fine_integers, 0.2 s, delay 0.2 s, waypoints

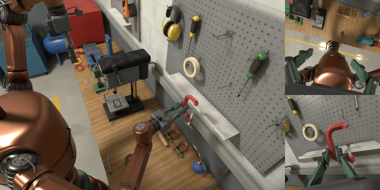R 778 -220 1533, 97 22 -2, 22 -97 -1, 21. L 341 97 1782, 0 0 -100, 0 -100 0, 138. Camera 347 -674 2211, 29 65 -71, 91 -42 -1
77823,-21992,153260,-21247,-2280,-20733,2090,34060,9731,178249,-31412,-15,4,13799

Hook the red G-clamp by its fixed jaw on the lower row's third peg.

82204,-25155,161770,-22242,-65,-22195,8,33980,9807,178267,-31424,-18,-1,13800
